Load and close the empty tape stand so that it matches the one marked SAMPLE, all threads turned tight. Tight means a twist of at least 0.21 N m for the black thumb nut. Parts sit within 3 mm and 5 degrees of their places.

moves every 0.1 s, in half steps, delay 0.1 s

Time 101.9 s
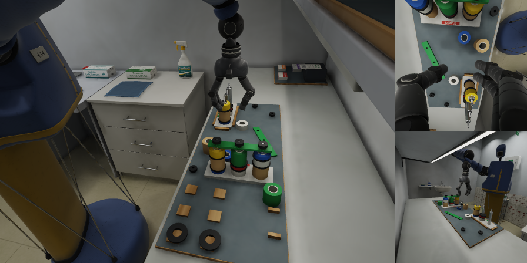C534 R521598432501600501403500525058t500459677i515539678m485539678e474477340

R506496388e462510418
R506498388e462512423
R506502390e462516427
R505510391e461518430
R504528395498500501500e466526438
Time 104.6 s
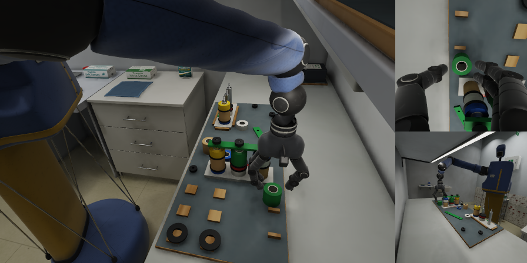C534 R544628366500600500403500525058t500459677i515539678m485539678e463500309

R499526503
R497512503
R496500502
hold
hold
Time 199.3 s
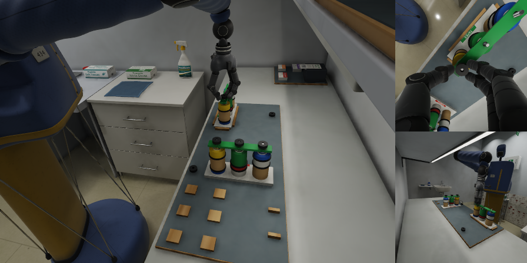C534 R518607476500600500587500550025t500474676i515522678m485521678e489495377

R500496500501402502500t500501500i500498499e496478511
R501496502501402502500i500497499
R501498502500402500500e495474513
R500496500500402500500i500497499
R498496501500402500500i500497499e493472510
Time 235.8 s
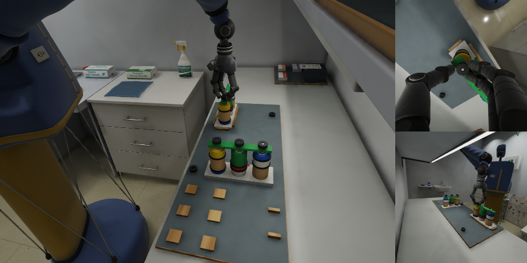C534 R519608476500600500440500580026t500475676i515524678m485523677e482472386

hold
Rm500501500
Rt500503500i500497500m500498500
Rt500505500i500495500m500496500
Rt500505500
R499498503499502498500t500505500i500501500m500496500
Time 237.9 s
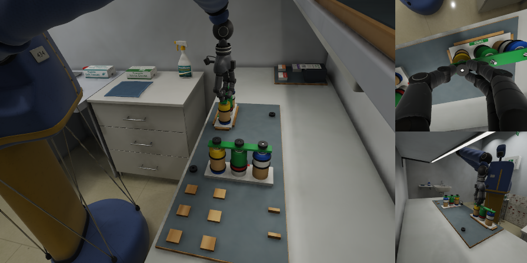C534 R518608476500600500557500582018t500479676i515519677m485520677e486484380

Ri500487495
hold
R498498501500504500500
R498498501500518500500e502504504
R497500503500534500500
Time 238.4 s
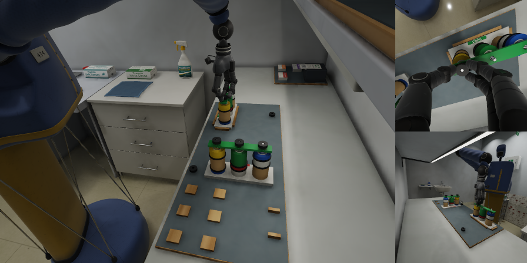C534 R518608476500600500563500577018t500479676i515519677m485520677e486485380

R497500503499542498500
R497500503499542498500
R496500506500528500500
hold
hold
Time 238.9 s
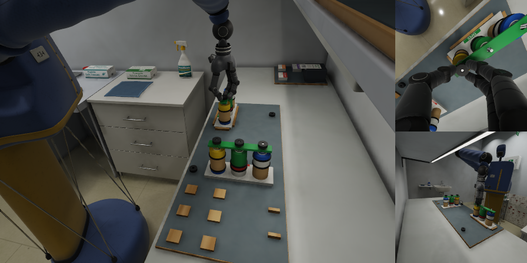C534 R518608476500600500583500556017t500479676i515519677m485520678e487487379

R497500503t500516493i500490496m500488495
Rt500506498i500496499m500495499
Rt500499500i500501500m500501500
Rt500498500i500502500m500502500
Rt500498500i500504500m500503500
Rt500497500i500504500m500504500
Rt500494500i500508500m500507500
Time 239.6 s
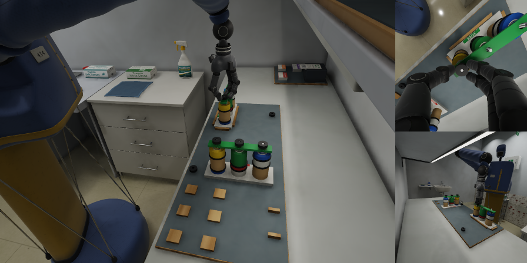C534 R518608477500600500583500556025t500476676i515522677m485523678e487488379

Rt500493500i500507501m500505500
R496498502t500496500i500507501
Ri500506501
Ri500506501
hold
R498496501i500504501
R502480504i500504502
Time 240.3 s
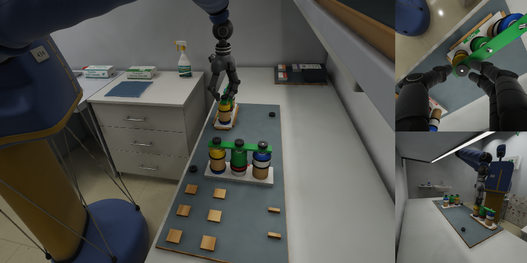C534 R518608477500600500583500555036t500470676i515529677m485528678e487488379

R509460505500496500500i500502501e495478509
R525462507500468500500i500498500e493470518
R539476509500436500500i500496499e494472531
R546498510500416500500e493468544
R551508512500410500500e493472549
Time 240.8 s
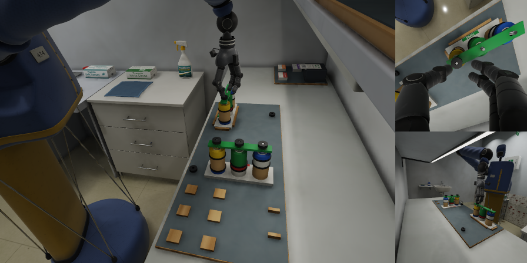C534 R524602478500600500562500579037t500470676i515530678m485528678e485479385

R551518511500408500500e497488547
R548524510502408499500e499496546
R547524508501408497500e499496546
R546526510501406497500e499500553
R547528512502404499500e497502558
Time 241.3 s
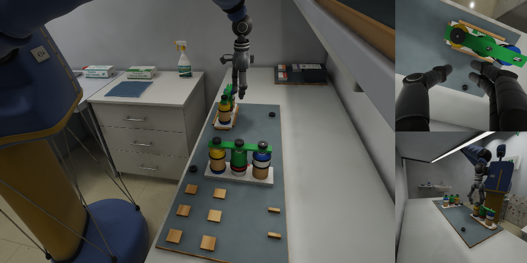C534 R538608480500600500481500598036t500470676i515529678m485528678e484476398

R547528512502404499500
R546528510501404497500
R546526510501404497500
R546526510499404498500e494512570
R549526511499404498500e493516573
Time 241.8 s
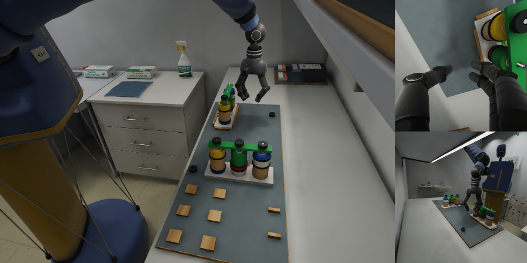C534 R550616483500600500416500554036t500470676i515529678m485528678e483476410

R546526510502406499500e498528560
R543526509502412499500e506546539
R539526509501416497500e514560527
R539524509499416498500e513566525
R539524509500416500500e510568528
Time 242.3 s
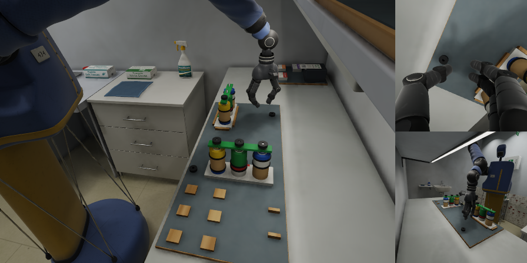C534 R563624485500600500404500472036t500470676i515529678m485528678e483483423

R537526510500418500500e508572529
R537526510501420497500e508572529
R532526508501436497500e506568528
R525526507499464498500e503566527
R515520504499488498500e502558523
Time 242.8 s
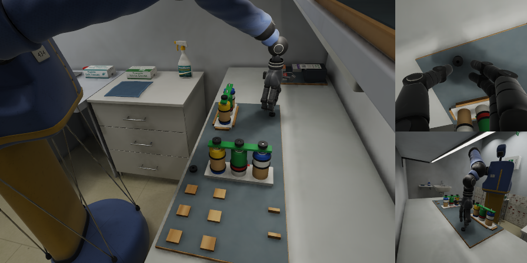C534 R574631487500600500446500416036t500470676i515529678m485528678e485499430

R505508502
hold
hold
R496498502500500500500
hold
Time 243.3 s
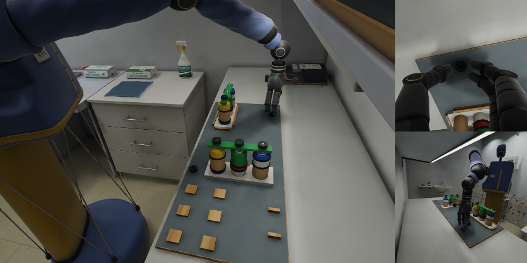C534 R576634487500600500451500413036t500470676i515529678m485528678e485504432

hold
hold
R495502502
R493508503
R493518503e504542505
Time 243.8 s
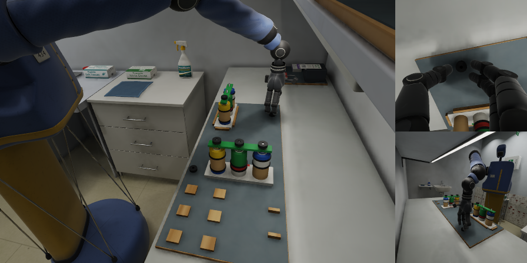C534 R576635488500600500451500413036t500470676i515529678m485528678e485505432

R495524502e503554507
R496524502e505552507
R496520502e500546511
hold
R496502500
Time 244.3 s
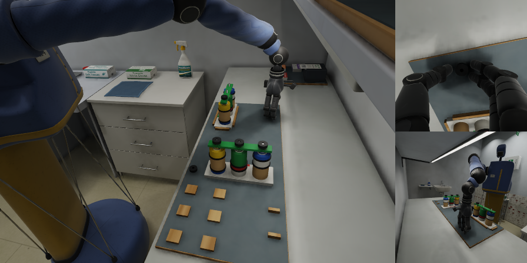C534 R576641488500600500451500413036t500470676i515529678m485528678e486513431

hold
hold
Rt500504500i500496500m500496500
hold
Ri500495500m500496500
Rt500505500i500496500m500496500
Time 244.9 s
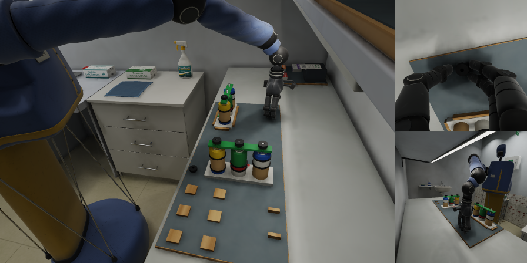C534 R576641488500600500451500413031t500471676i515525678m485525678e486513431

Ri500496500m500496500
Rt500505500i500496500m500496500
Rt500506499i500496500m500496500
Ri500496500m500496500
Rt500506499i500496500m500496500
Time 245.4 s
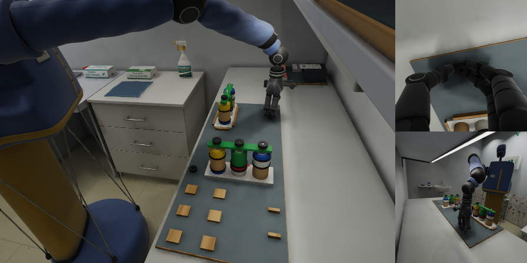C534 R576641488501600501451501413023t500474677i515520678m485519678e486512430

Rt500501500i500495500m500496500
Ri500499500m500499500
Rt500507498i500497499m500497499
Rt500513496i500493497m500493497
Rt500517494i500490496m500490496
R493494499
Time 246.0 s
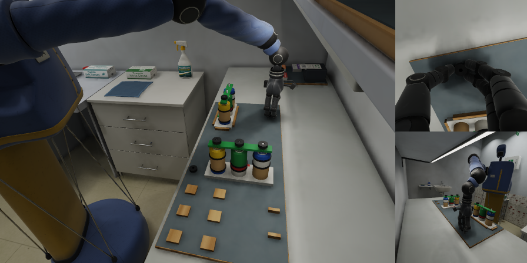C534 R576641488500600501451501413020t500475677i515517678m485517678e486513430

R487476499e502502499
R473452503i500490496m500490496e505488481
R454434505e509480457
R437426506e509470450
R426426506
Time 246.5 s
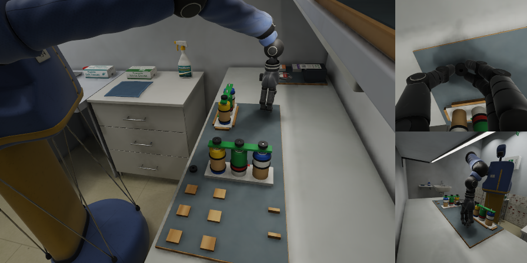C534 R569630489501600500451501413018t500476676i515517678m485517677e488507423

R417432510
R414434514
R412436514
R413438512
R422446510500484504500
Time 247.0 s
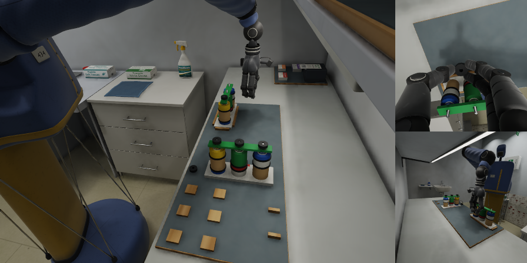C534 R545611492502600500451501413018t500476676i515517678m485517677e487489405

R442462508499452503500
R459474507499426503500
R468478507499412503500
R469482505499408503500
R469482505501406502500e481452517
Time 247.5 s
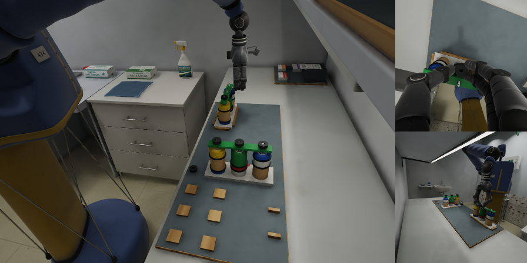C534 R534604493501600500515499401018t500476676i515517678m485517677e483476405

R471482504501404502500
R471482504500406500500
R469484505500406500500
R469486505501406502500
R469494505499424503500
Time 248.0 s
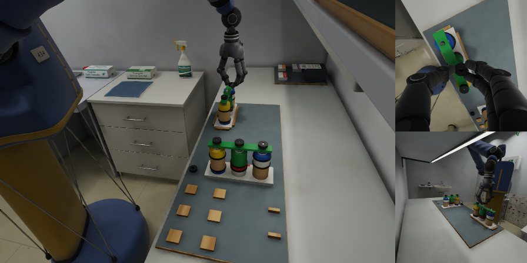C534 R526601494501600500586500449018t500476676i515517678m485517677e477462409

R471506504498458501500
R477510503500484500500
hold
hold
R496498502
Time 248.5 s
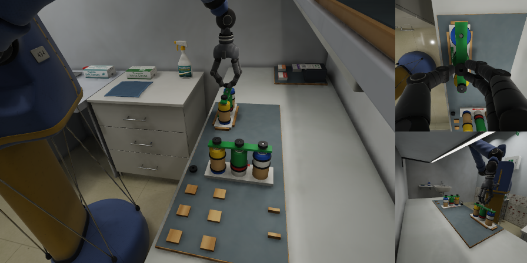C534 R522602495500600500594500467018t500476676i515517678m485517677e476460410

hold
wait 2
R500506500
R499514498500504500500
R499514498500522500500
R498506501500540500500
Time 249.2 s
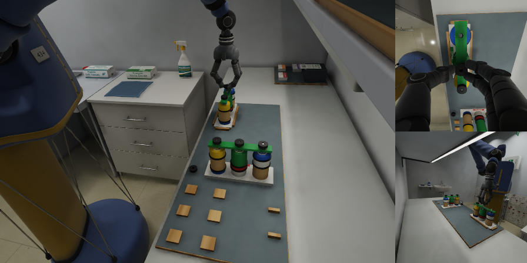C534 R522604494500600500594500466018t500476676i515517678m485517677e477462410

R498504501499550498500
R498504501499552498500
R496502502500550500500
R498498501500546500500
R498498501500530500500
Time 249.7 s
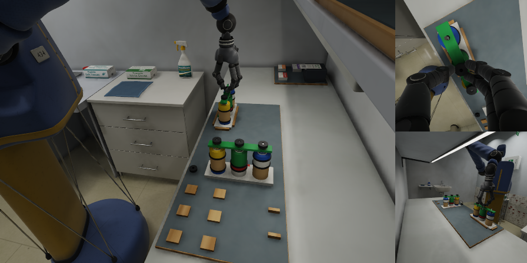C534 R523606494500600500571500430018t500476676i515517678m485517677e480468406

hold
hold
hold
R498502501t500516494i500487495m500489496
R498506501499508498500m500488496
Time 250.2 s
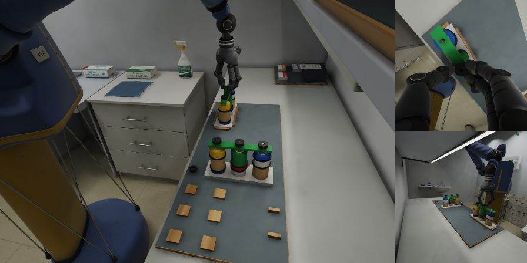C534 R523606494500600500561500421018t500476676i515517678m485517677e481470405

R496506502499544498500t500517494
R498502501500582500500
R498502501500602500500e518544486
R497502499498606501500
R496502500498606501500
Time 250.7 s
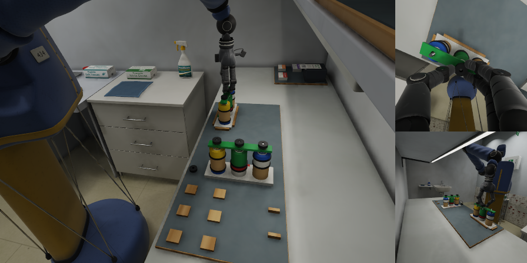C534 R523607494500600500495500400018t500476676i515516677m485516677e484478401

R496502500499604498500
R496502500499602498500
R496502500500602500500e512540488
R496502500498602501500
R493502499497600499500
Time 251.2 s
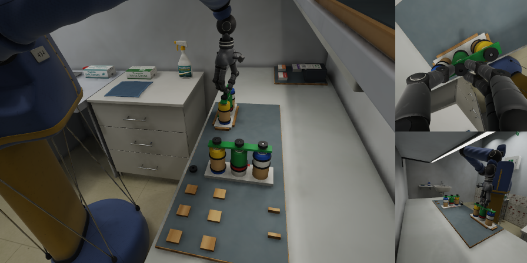C534 R523607494500600501421500438018t500476676i515516677m485516677e487486397

R493504499497600499500
R493502499500602500500e509538496
R494502501500602500500
R493502499498602501500
R493504499498600501500
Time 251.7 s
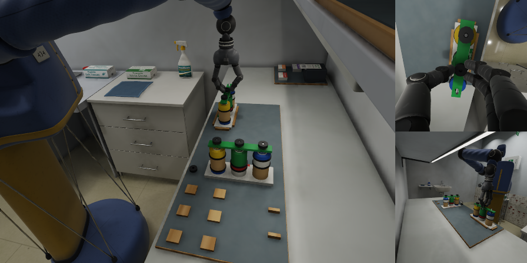C534 R523607494500600501407500536018t500475676i515516677m485516677e490497394

R492504501497600499500e506534504
R492502501497602499500e505532502
R492502501498602501500e505536502
R492502501500596500500e503524503
R492502501500590500500e500498504
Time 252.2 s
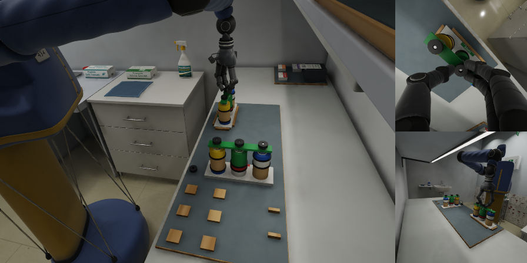C534 R523607494501600500472500596018t500476676i515516677m485516678e491503393

R492502501498586501500e500500504
R492502501498586501500e502518505
R492502501498586501500e502518505
R495502502500590500500e500496509
R493502503500596500500
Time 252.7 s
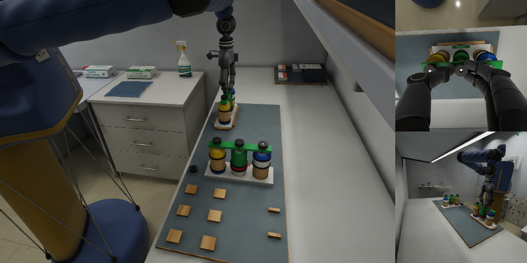C534 R523607494500600500543500590018t500476676i515516677m485517678e491503393

R493502503500598500500e503522503
R495502502498594501500e503524507
R495502502498588501500t500516494i500488496m500486495e500498509
R495502502500570500500e499492507
R495502502500536500500
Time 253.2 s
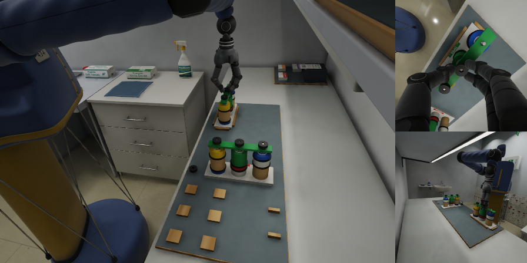C534 R523607494500600500596500527018t500477676i515517677m485517678e491504394

R495502502500510500500
hold
hold
R492502501t500509497i500493497m500492497e500498504
R491502500500498500500t500501500i500499500m500499500e499488507
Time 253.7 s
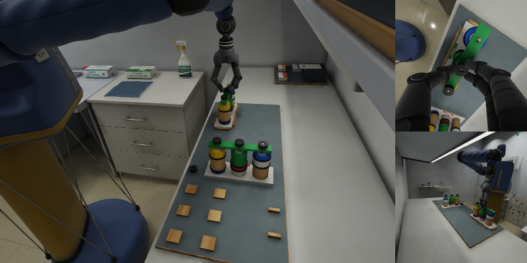C534 R523607494501600500598499518018t500477676i515517678m485517678e491503393

R491502500498494501500t500498500i500501500m500501500e497482508
R494502501498486501500t500497500i500502500m500502500e497484508
R496500500501454502500t500496500i500502500m500502500
R497498499501420502500t500495500i500506500m500507500e495476504
R498496501501404502500t500498500i500506500m500508500
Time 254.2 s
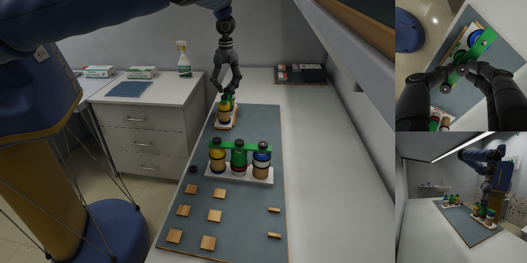C534 R522607494500600500587500549028t500472676i515523678m485522678e489496394

R498496501500402500500i500506500e493468514
R498498501500402500500i500502500m500502500
R500496500500402500500
R500496500500402500500e492472517
R501496502500406500500i500499500
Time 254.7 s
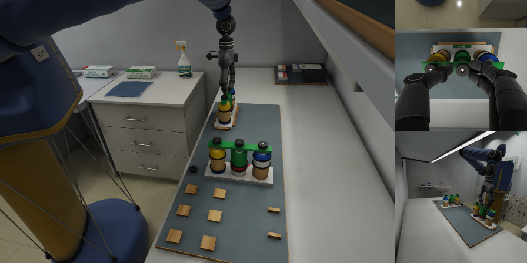C534 R522607493500600500523500597034t500472676i515528678m485528678e488489396

R501496502500412500500e491472515
R501496502501414502500e496486511
R501496502501408502500
R499500503500402500500
R500498504500398500500
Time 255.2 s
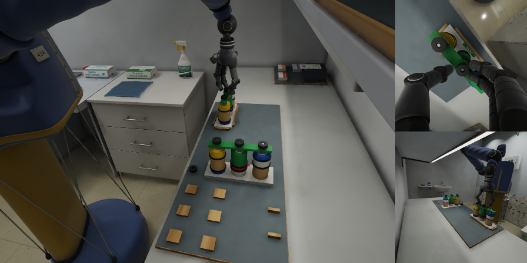C534 R523607494500600500434500576033t500472676i515527678m485527678e485480400

R500496504500398500500e486466523
R497496503500398500500
R497496503500398500500
R497498503501398502500e483466527
R499496503503396501500
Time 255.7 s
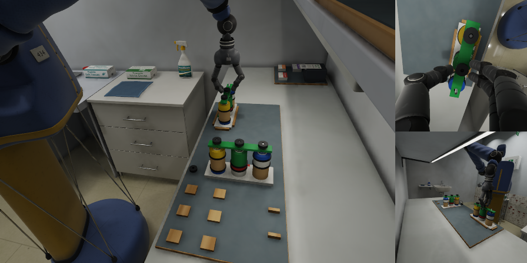C534 R523607494500600500401500490033t500472676i515527678m485527678e481470407

R497496503502394499500
R495496504500392500500e477464536
R495496504500392500500
R495496504500394500500
R496496502500394500500e476468539
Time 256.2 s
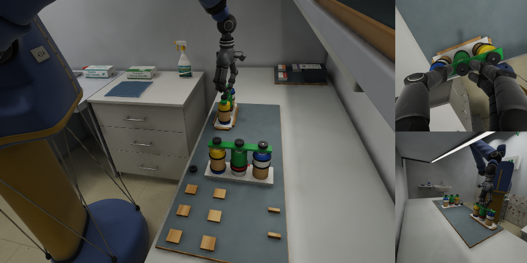C534 R523607495500600500454500411033t500472676i515527678m485527678e474459415

R496496502500392500500
R496496500500390500500
R496496500500392500500
R496498500501398502500e484486529
R497498499501402502500e495498513
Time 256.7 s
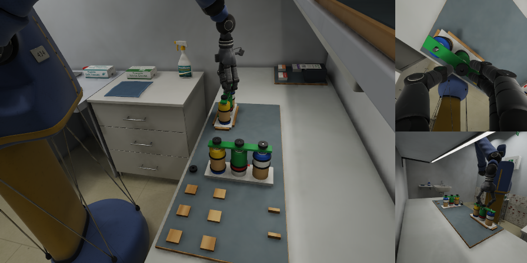C534 R522607495500600500550500413033t500472676i515527678m485527678e467450425

R497500499500406500500e503506503
R496498500500406500500e506510499
R496498502500424500500e504508500
R496498502500460500500
hold
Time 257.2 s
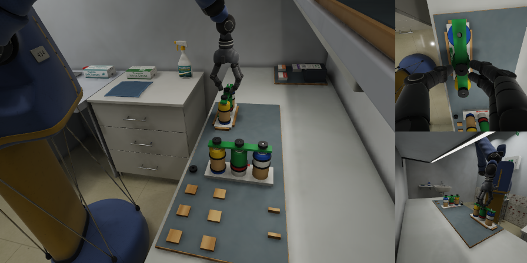C534 R522607494500600500594500465033t500472676i515527678m485527678e467450425

hold
hold
Rt500504500i500495500m500495500e510514493
R498498501500502500500
Rt500504500i500495500m500495500e518520486
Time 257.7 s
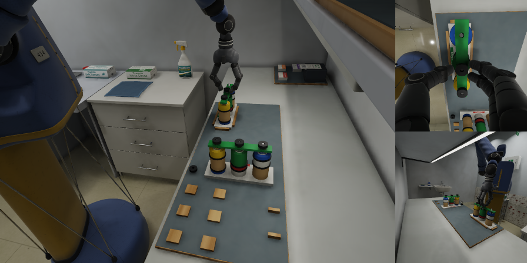C534 R522607494500600500594500467027t500475676i515524678m485524678e467450424

R498498501500504500500t500504500i500495500m500495500
R498498501500506500500t500499500i500495500m500495500e517522484
R496498502500512500500t500499500i500495500m500495500e519526483
R497498503500548500500i500500499m500495500
R497498503500586500500t500503499i500497499m500498499
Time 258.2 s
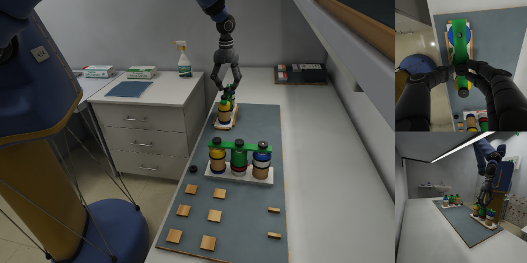C534 R522607494500600500587500451022t500475677i515520679m485519679e471455418

R497500503500604500500t500510497i500492497m500493497
R497500503499608498500t500516495i500487496m500488495
R497498503497608499500t500517494i500486495m500486495
R497498503500608500500m500486495
R499498503500608500500e524548476
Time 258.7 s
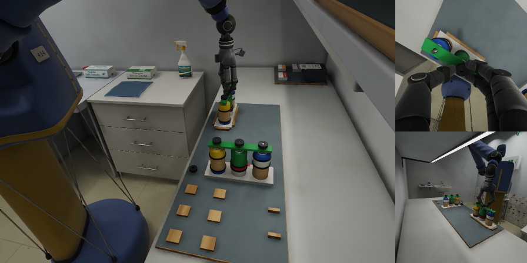C534 R523607495500600500517500402018t500478676i515518678m485519678e477463411

R499498503500608500500i500486495
R499500503499606498500m500486495
R499498503499604498500e520546485
R499500503500604500500
R499500503500604500500
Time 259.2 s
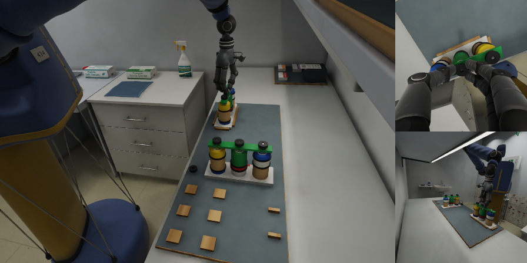C534 R523607494500600500427500431018t500478676i515518678m485519678e483475403

R498500501500602500500e515542489
R498500501500602500500
R498500501499602498500
R498500501497604499500
R498500501498604501500e510540493
